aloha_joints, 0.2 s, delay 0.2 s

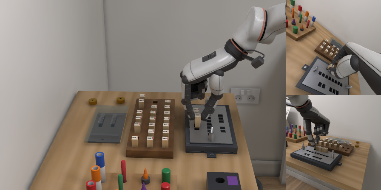R joints 65 -10 129 33 44 -85, 355 -360 73, 5 -3 -100, 93 -37 6, 2, tips 21 50 176, 22 82 179, 9 64 90, -14 60 80, -31 59 72. Torso joints 365. Base. Camera 781 586 642, -25 -86 -44, -96 28 -2
[1.130, -0.175, 2.251, 0.584, 0.766, -1.485, 0.01, 0.021, 0.050, 0.176, 0.022, 0.082, 0.179, 0.009, 0.064, 0.090, -0.014, 0.060, 0.080, -0.031, 0.059, 0.072, 0.365, 0.000, 0.000, 0.000]

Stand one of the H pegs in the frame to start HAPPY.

[1.131, -0.164, 2.269, 0.624, 0.736, -1.512, 0.00, 0.022, 0.061, 0.173, 0.024, 0.069, 0.175, 0.009, 0.063, 0.090, -0.014, 0.060, 0.079, -0.031, 0.059, 0.072, 0.365, 0.000, 0.000, 0.000]
